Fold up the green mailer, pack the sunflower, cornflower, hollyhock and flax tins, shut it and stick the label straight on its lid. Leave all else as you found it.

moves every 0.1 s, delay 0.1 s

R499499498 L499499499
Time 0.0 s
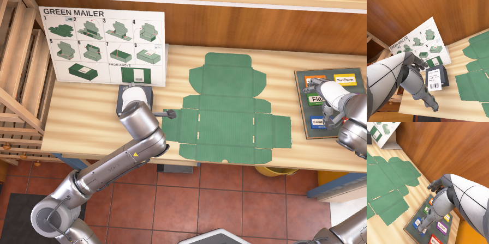C571 R601759349500600500470500596104t509490633i525612635m507613635r489613631e666763284 L466758347500600500529500404104t509510633i525388635m506387635r489387631e412743267

R499498498 L499498499
R500495499e499497502 L500495498e501497501
R500492499e499493502 L500491498e500493501
R500488498e499490502 L499488498e500490501
R499484498e499487502 L499485498e500487501
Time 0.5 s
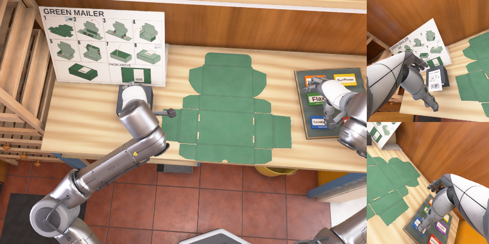C571 R601757349500600500470500596104t509490633i525612635m507613635r489613631e666761284 L466755347500600500529500404104t509510633i525388635m506387635r489387631e412741267

R499480499e499483502 L499482499e501483501
R499478499e499480502 L499478499e501480501
R500475498e498478502 L499475498e502478501
R500474498e498479503 L500474498e502479501
R499476498e498480503 L500476499e502480502
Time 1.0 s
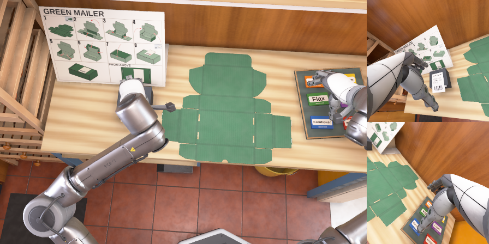C571 R601746349500600500471500596104t509490633i525612635m507613635r489613631e666751284 L465744347500600500529500404104t509510633i525388635m506387635r489387631e412731267

R499477499e498480503 L499477499e501480502
R499478499e499480502 L499478499e500480501
R499477498e499479502 L499477498e501479501
R500478498e499480501 L499479498e501480501
R500479498e499482502 L499480498e501481501
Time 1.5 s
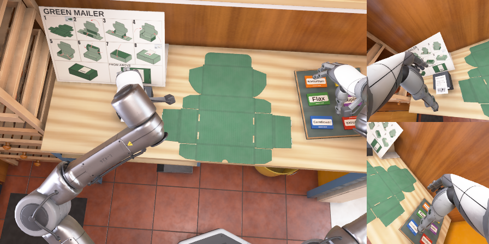C571 R601732349500600500470500596104t509490633i525612635m507613635r489613631e665737284 L465731347500600500529500404104t509510633i525388635m506387635r489387631e413717267

R499481499e499483502 L500481499e501482501
R499481499e499483502 L500481499e501482502
R500478498e499481502 L499479498e501481502
R500477498e499480502 L499478498e500480501
R499477498e499479502 L499477498e501479501
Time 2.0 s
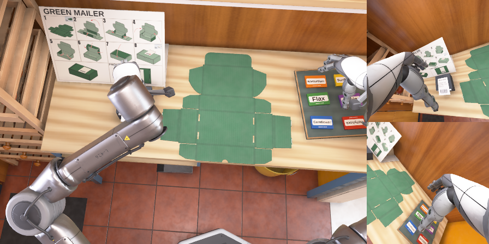C571 R601723349500600500470500596104t509490633i525612635m507613635r489613631e665729284 L466721347500600500529500404104t509510633i525388635m506387635r489387631e413709267

R499478498e499480502 L499478499e501480501
R499479498e499481502 L499479499e501481501
R499480499e499482502 L499480498e501482502
R500478499e498481503 L499478498e501481502
R500478498e499480502 L500478498e501480501
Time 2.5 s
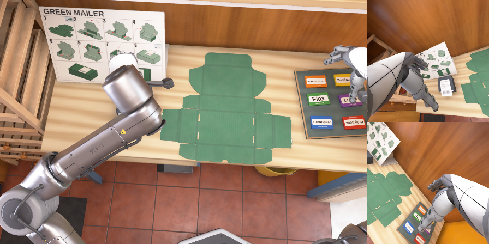C571 R601712349500600500470500596104t509490633i525612635m507613635r489613631e665717284 L465710347500600500529500404104t509510633i525388635m506387635r489387631e413697267

R499479498e499481502 L500479498e501480501
R499478498e498481503 L499479498e501481501
R499478498e498481503 L499479499e501482502
R499478498e499481502 L499479499e501481502
R500478498e499480502 L499478498e501480501
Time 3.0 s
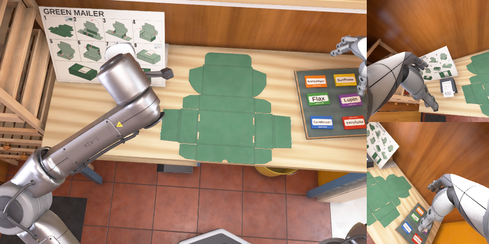C571 R601700349500600500470500596104t509490633i525612635m507613635r489613631e665706284 L466699347500600500529500404104t509510633i525388635m506387635r489387631e413686267

R500480498e499481502 L499480498e501481501
R499480498e499482502 L499480498e501482501
R499481498e499483502 L499481498e501483501
R499481498e499484503 L499481498e501483502
R500479498e499482503 L499479498e501481502
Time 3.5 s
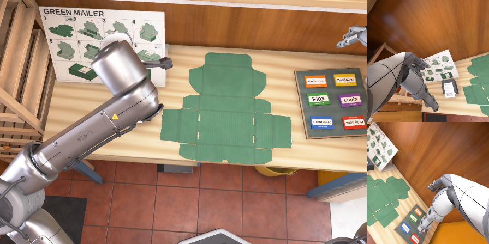C571 R601689349500600500470500596104t509490633i525612635m507613635r489613631e665694284 L465687347500600500529500404104t509510633i525388635m506387635r489387631e412674267

R500477499e499479502 L500477498e501479502
R499477498e499478502 L500477498e501478501
R499477498e498479502 L499478498e501479501
R499478498e498481503 L499479498e501481501
R499481498e499483502 L499482499e501483502
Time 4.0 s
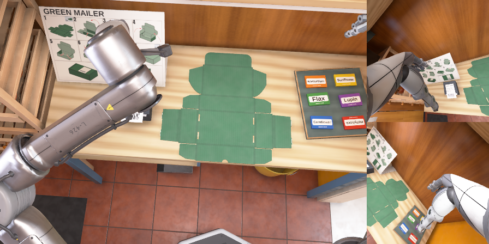C571 R601678349500600500470500596104t509490633i525612635m507613635r489613631e665684284 L466677347500600500529500404104t509510633i525388635m506387635r489387631e412664267

R499486498e501485500 L499486499e499485502
R500488498e500489501 L499490498e499489501
R500491499e497493505 L499493498
hold
hold
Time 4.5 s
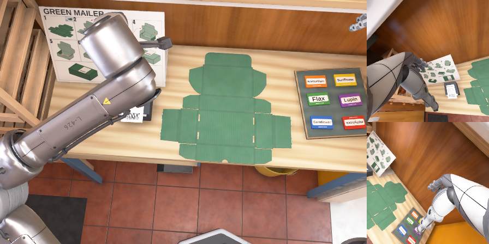C571 R601674349499600503471497596104t509490633i525612635m507613635r489613631e667678282 L466671347500600500529500404104t509510633i525388635m506387635r489387631e412657267

hold
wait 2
Li498500500m499509500r500503500
Li496500500m499532493r499526500
Li493500500m499556471r499558482
Li493500500m501552453r500563454
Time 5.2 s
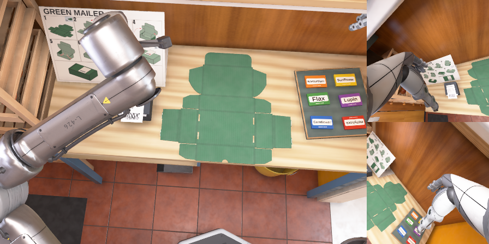C571 R601674349498600503471496596104t509490633i525612635m507613635r489613631e667678282 L466671347500600500529500404095t509510633i522387635m506409632r488403632e412657267

Lm502531454r501540446
Lr502514462
hold
Lm500501497r501501493
Lr500499495
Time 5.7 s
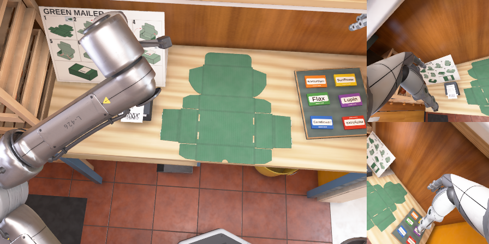C571 R601674349498600503471496596104t509490633i525612635m507613635r489613631e667678282 L466671347500600500529500404074t509510633i516388634m507452581r489457576e412657267

hold
hold
Ri499500500m500493500r500498500
Ri496500500m499472494r499479500
Ri493500500m499446474r499445485
Ri493500499m500444451r500437458
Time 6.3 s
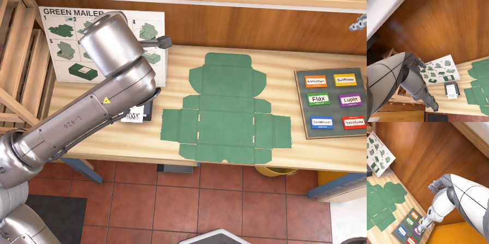C571 R601674349498600503471496596101t509490633i524612635m506603635r488608632e667678282 L466671347500600500529500404073t509510633i516388634m507453580r489456571e412657267

Rm501465457r501455444
Rm501488472r502484456
hold
Rm500500495
Rr500500498
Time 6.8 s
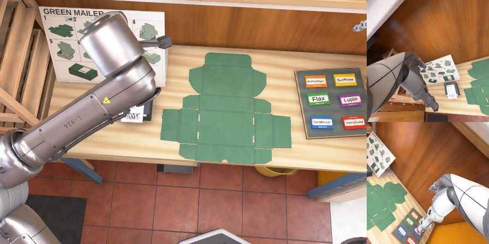C571 R601674349498600503471496596071t509490633i517608636m506547583r489544573e667678282 L466671347500600500529500404073t509510633i516388634m507453580r489456571e412657267

hold
hold
R483519499497495499500t501503501i500501500 L495522495501509500500t500497501i500506502
R467542501497490499500t501507501i499498500 L492545492502517499500t501493501i500508502
R458554502497488499500t502510501i500495500 L489557492502520498500i500507501
R457555502499488500500t502511500i500491500 L490557492502521498500
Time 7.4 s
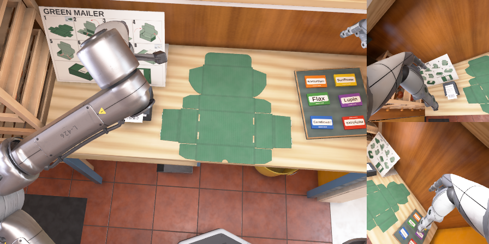C571 R594682349499600502464497593068t509493634i517607636m506547581r489544571e666683285 L465680346500600501517501402068t509507634i516393636m507453580r489456571e406664264

R460555501500488501500t502509500i500490500 L493556491502521499500t500498500i500502500
R462555500501488502500t502509498i500490497 L494554490502521499500t500489501i500512501m500500497r500500498
R462554500501488502500t501506499i500497500m500500499 L493554490502521499500t500501500i500501500m499500500r500501500e481535477
R460554500501488502500t501516500i501486500m500500497r500500498e479547514 L492555491502520499500t500502499i500496499m500500501r500500501
R459555501501488502500t501502498i500498498m500499500r500499500 L491556492501521498500i500492499
